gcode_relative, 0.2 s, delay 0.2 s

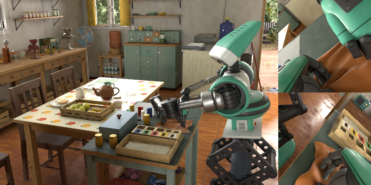R 355 -167 815, 1 0 -100, -5 100 0, 20, tips 15 27 124, 24 71 125, 7 52 126, -10 40 66, -21 39 60. L 495 -152 816, -1 0 -100, -4 100 0, 15, tips 15 -31 126, 24 -64 125, 6 -58 126, -10 -40 66, -21 -39 60. Base. Camera -78 1595 1594, 37 -88 -29, -92 -39 -2

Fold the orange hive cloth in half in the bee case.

T1 G91 G1 X0.0 Y0.0 Z0.0 A0.0 B0.0 C0.0 S0.0
T1 M100 (thumb) 2.6 24.2 -9.1
T1 M100 (index) -1.1 -12.5 -3.0
T1 M100 (middle) -1.9 -9.8 -7.6
T1 M100 (ring) 0.1 0.0 -2.4
T1 M100 (little) 0.2 0.1 -2.1
T2 G91 G1 X0.0 Y0.0 Z0.0 A0.0 B0.0 C0.0 S9.9
T2 M100 (middle) 0.0 0.3 0.1
